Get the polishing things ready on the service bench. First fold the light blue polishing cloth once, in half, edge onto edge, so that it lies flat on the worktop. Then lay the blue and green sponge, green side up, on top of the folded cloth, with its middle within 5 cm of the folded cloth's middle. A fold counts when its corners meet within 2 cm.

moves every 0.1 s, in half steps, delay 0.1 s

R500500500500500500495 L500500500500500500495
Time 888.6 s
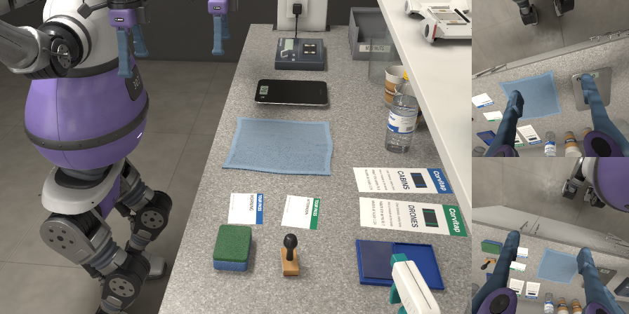C533 R444601496500600500512500599100e377557455 L489615561500600500512500599100e478576638

R493512493500506500500 L502506500500494500500
R482530483502516500486 L505514497498486500486
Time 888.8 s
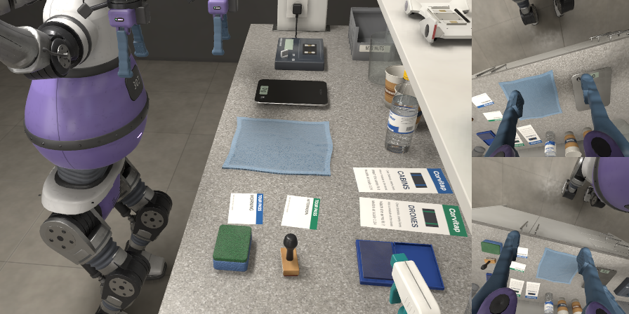C533 R444601496500600500514500599096e376558454 L489615561500600500511500599100e478576638

R471550469504524499500 L511526494496476501500
R463566458506532499490 L515532493494468501489
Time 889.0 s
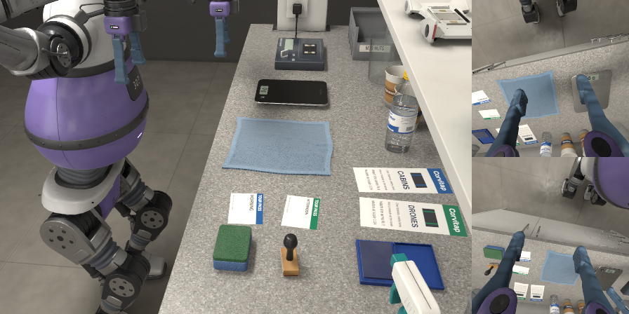C533 R441607493500600502523498597086e373566450 L490618560500600498502502600086e479577639

R464566460506532501500e477622454 L513532493494470501500
R472556471504526501500e478592474 L511528494496474503500
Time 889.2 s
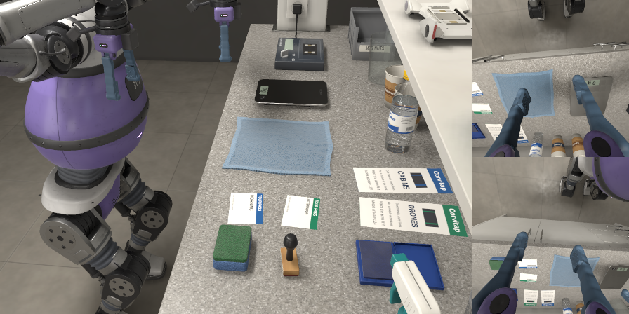C533 R437614488501600505535495594076e370580445 L492621559500600496490504599076e479579640

R477548476502522502500e457534500 L509522496496478503500
R477544476502522502500e429480524 L508520498496480501500
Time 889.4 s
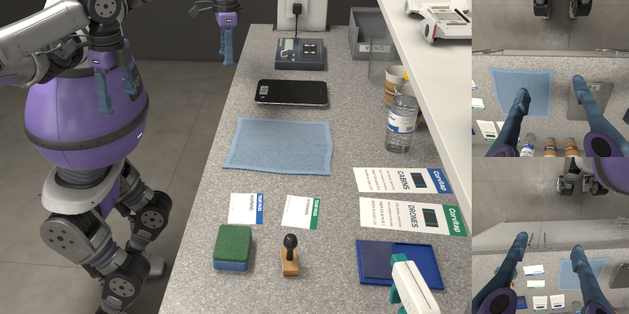C533 R434620486501600506543494590076e366585444 L493624559499600495481505598076e480580640

R476556470502528502489e424456539 L507526496496474501490
R478582462505536503500e430460540 L513536493495466503500
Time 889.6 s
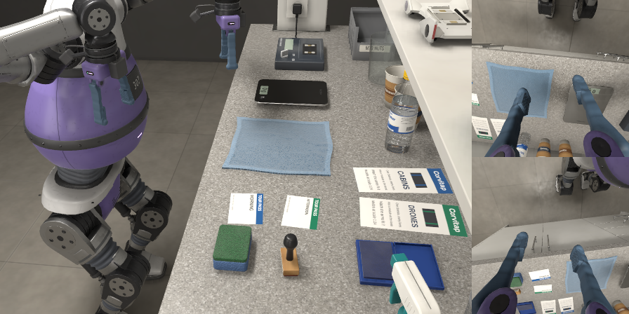C533 R432626483501600507552493585065e357580449 L494627559499600494472506596066e480582640

R502592467507542503489e475482517 L517544493493460505489
R540586484507544503500 L517546493493458505500
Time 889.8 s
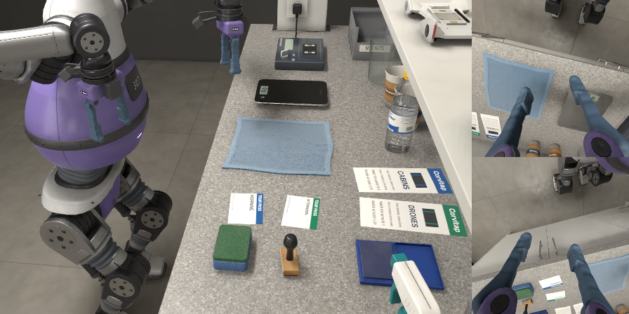C533 R431636479502600510565492576055e354578451 L496631558498600491458508590055e481584641

R575568506507544505490 L517546493493458505489
R596546524507544505500 L515546493493458505500
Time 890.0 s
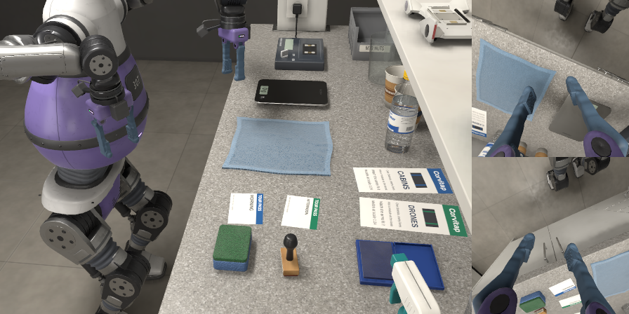C533 R439644479502599512577491564045e363583446 L497636557498599488443509582045e482587642

R598528532507540505489 L513544493495462505489
R588518532507536503500 L511536494495466505500
